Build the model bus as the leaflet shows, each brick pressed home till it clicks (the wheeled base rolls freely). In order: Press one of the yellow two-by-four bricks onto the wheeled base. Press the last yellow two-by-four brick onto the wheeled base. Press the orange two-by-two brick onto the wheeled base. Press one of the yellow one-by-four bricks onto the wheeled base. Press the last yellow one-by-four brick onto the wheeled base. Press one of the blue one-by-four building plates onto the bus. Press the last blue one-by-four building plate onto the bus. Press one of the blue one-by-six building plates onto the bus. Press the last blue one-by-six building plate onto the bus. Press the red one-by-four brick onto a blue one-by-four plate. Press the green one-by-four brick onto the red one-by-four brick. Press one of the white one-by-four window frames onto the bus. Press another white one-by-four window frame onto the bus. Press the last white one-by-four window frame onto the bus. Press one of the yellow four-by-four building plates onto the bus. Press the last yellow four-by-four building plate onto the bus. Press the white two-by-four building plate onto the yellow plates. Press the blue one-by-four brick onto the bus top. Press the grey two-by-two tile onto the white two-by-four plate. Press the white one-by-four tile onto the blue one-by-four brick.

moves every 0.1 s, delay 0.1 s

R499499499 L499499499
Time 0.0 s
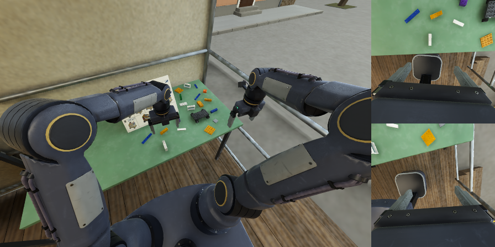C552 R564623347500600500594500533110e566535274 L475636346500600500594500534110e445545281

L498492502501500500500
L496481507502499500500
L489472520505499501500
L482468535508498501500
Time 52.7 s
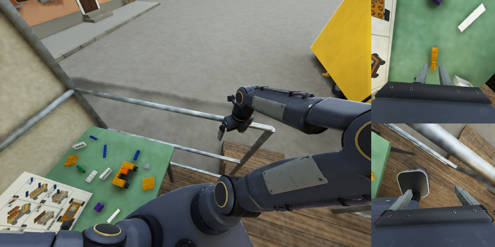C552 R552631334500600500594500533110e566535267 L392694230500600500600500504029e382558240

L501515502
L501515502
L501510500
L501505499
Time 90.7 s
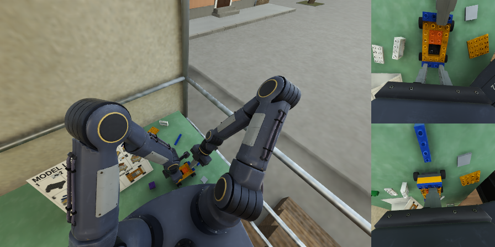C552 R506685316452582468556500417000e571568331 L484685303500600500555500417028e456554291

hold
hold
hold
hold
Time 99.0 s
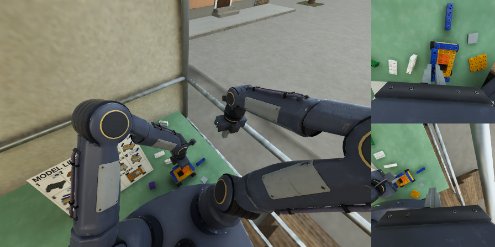C552 R544629332500600500597500523000e564535265 L492681317500600500556500417009e454557295

L499506497500501500500
hold
L500500499
hold
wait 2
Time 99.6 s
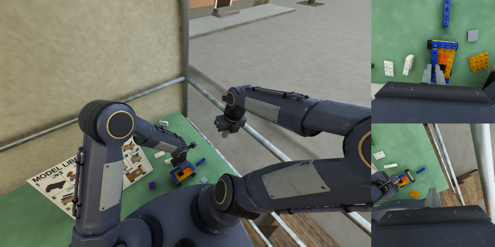C552 R544629331500600500597500524000e564535265 L492684316500600500555500417009e456559296

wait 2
L499502499
L500505499
L500505499
hold
L500500499
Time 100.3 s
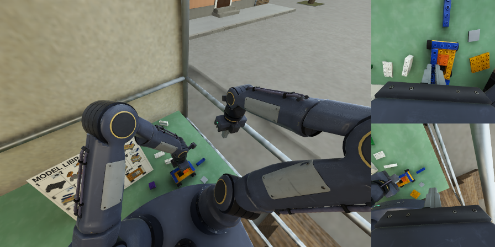C552 R543629331500600500597500524000e564535265 L492686316500600500555500417009e457560297

L500501499
hold
L499501499
L499501499
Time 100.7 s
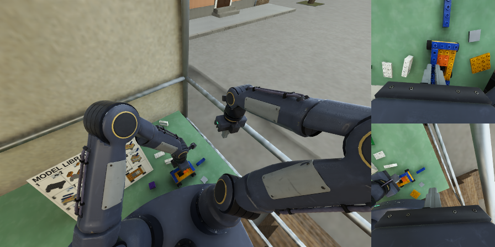C552 R543629331500600500597500524000e564535265 L492686316500600500555500417009e457560297

L499502499
L499503498
L498506498
L498508498500500501500
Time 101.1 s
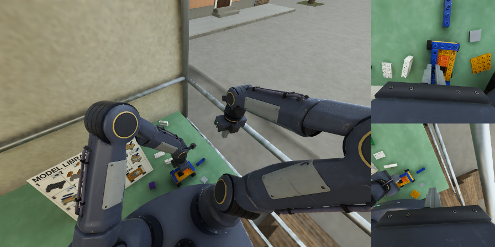C552 R543629332500600500597500524000e564535265 L492687316500600500555500416009e458560298

L498509497
L498507498
hold
hold
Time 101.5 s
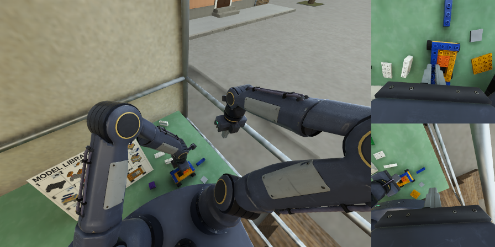C552 R543629332500600500597500524000e564535265 L492688316499600500555501416009e459561298

hold
L499503498
L500500499500500500510
L500499499500500500505
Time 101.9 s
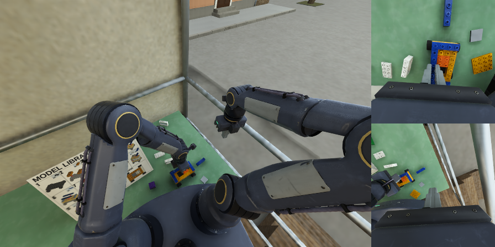C552 R544629332500600500597500524000e564535265 L492688316499600500555501416009e458561298

L500499499
hold
hold
hold
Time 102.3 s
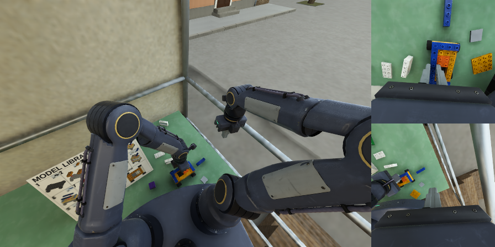C552 R543629331500600500597500524000e564535265 L492688316499600500555501416014e459561298

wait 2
L500490499
L500480499
L499472499
L499471499
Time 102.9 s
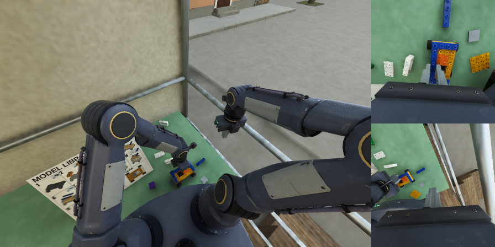C552 R543629331500600500597500524000e564535265 L492683316499600500555501417014e457558296

L500478499
L500488499
hold
hold
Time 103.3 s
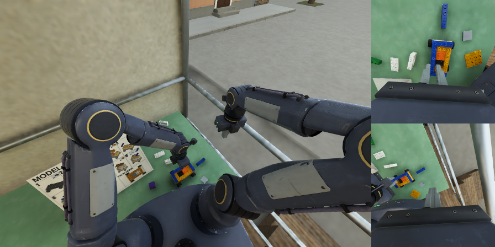C552 R544629331500600500597500524000e564535265 L492675316499600500555501416014e452553292

hold
B496499495
B486496481
B475492464
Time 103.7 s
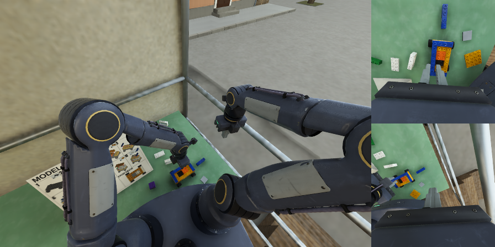C552 R544629331500600500597500524000e565535265 L492675316499600500555500416014e453553291

R502499496 B467490454
B469490457
B480494472
hold
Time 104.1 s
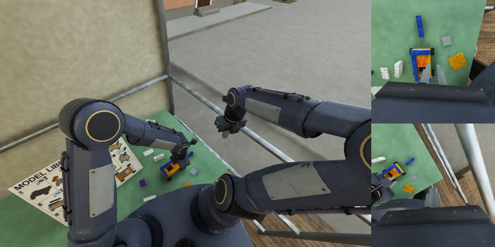C552 R543629331500600500597500523000e563535265 L492674316499600500555501416014e451553292

hold
hold
hold
hold
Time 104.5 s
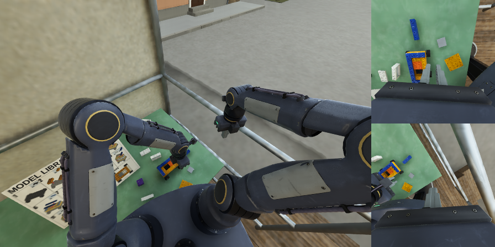C552 R543629331500600500597500524000e565535265 L492675316499600500555500417014e452553291

L500499498
hold
hold
L487502493
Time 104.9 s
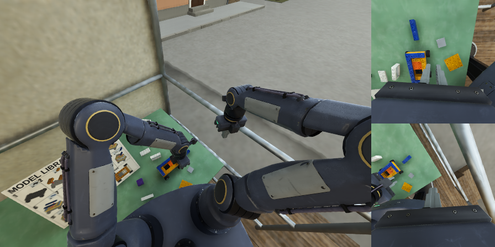C552 R544629331500600500597500523000e564535265 L492675316499600500555500416014e452553292

L473506487500500500508
L457509483
L447511481
L440513480
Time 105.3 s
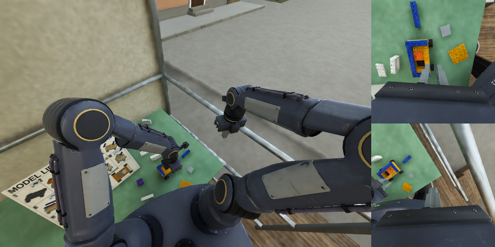C552 R543629331500600500597500524000e564535265 L479678311499600500555500416022e448552290

L440513480
L438513479
L439512479
L440511478
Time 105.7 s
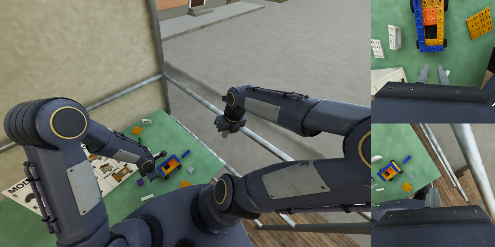C552 R544629331500600500597500524000e564535265 L453683303499600500555500416022e436550288

L439510477
L440509474
L442507472
L444505468
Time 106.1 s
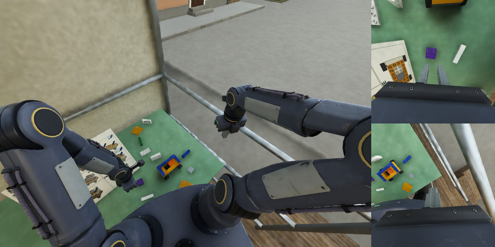C552 R544629331500600500597500524000e565535265 L428688293500600500555500416022e423551286

L446503464
L451499458500498501500
L456496452500496501500
L467493446500492500500
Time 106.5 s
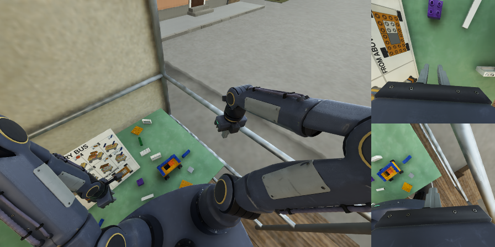C552 R544629331500600500597500524000e565535265 L406689277499600500556500417022e409552278

L476493442500486500500
L485498446500475500500
L491505455500467500500
L492512467499465500500
